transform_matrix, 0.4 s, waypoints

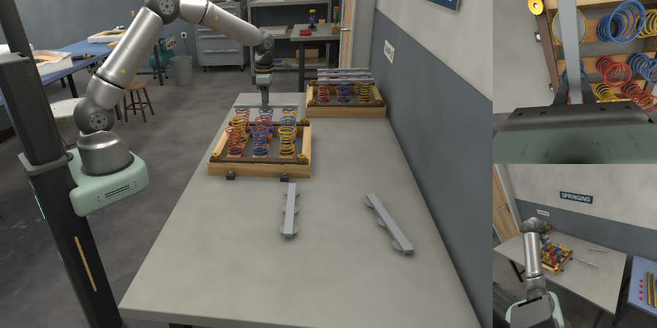R 622 -116 164, 0 1 -100, -76 -65 -1, 23. Base. Camera -252 -1086 628, 54 69 -48, 76 -64 -6
matrix: 0.647 -0.762 0.001 0.622 -0.762 -0.647 0.007 -0.116 -0.004 -0.005 -1.000 0.164; gripper: 0.023
base: 0.000 0.000 0.000

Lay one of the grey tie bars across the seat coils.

matrix: 0.647 -0.763 0.004 0.621 -0.763 -0.647 0.009 -0.117 -0.005 -0.009 -1.000 0.155; gripper: 0.000
